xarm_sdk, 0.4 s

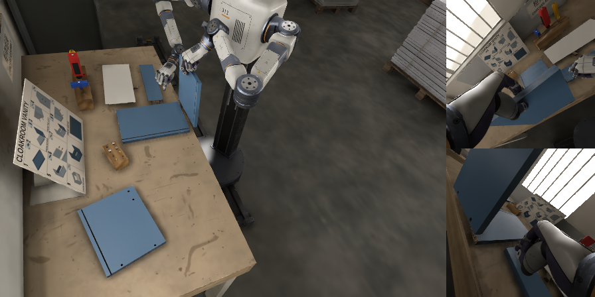R 283 -257 913, 46 12 -88, 85 22 47, 0, tips 21 44 80, 18 48 125, 6 44 75, -10 41 66, -23 39 60. L 319 -67 1144, 0 2 -100, -86 52 1, 10, tips 17 -34 124, 23 -59 126, 8 -58 125, -10 -43 56, -22 -42 51. Base. Camera 1145 578 1888, -59 -27 -76, -59 79 16
right.set_servo_cartesian([283.4, -257.3, 913.3, 151.8, 0.0, 104.2])
right.set_gripper_position(0)
right.move_thumb(21.3, 44.1, 80.4)
right.move_index(17.5, 47.8, 124.5)
right.move_middle(6.0, 43.9, 74.6)
right.move_ring(-9.8, 40.6, 66.2)
right.move_little(-22.7, 38.9, 59.7)
left.set_servo_cartesian([318.6, -66.8, 1144.2, 179.6, 1.2, -121.1])
left.set_gripper_position(85)
left.move_thumb(16.9, -33.8, 123.7)
left.move_index(23.3, -58.9, 125.8)
left.move_middle(8.3, -58.1, 124.9)
left.move_ring(-10.3, -42.8, 56.2)
left.move_little(-21.9, -41.8, 51.3)
base.move(0.0, 0.0, 0.0)

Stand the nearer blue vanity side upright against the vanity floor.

right.set_servo_cartesian([283.2, -256.7, 913.3, 151.8, 0.0, 104.2])
right.move_thumb(22.0, 44.5, 80.7)
right.move_index(17.6, 48.4, 124.9)
right.move_middle(5.9, 43.2, 74.6)
right.move_ring(-9.8, 40.1, 66.8)
right.move_little(-22.6, 38.9, 59.6)
left.set_servo_cartesian([308.9, -71.1, 1119.3, 180.3, -0.2, -121.7])
left.set_gripper_position(0)
left.move_thumb(21.1, -69.9, 105.0)
left.move_index(20.4, -40.6, 117.1)
left.move_middle(5.2, -40.4, 115.2)
left.move_ring(-10.6, -42.4, 55.7)
left.move_little(-21.2, -40.8, 52.1)
base.move(0.1, 0.2, 0.0)
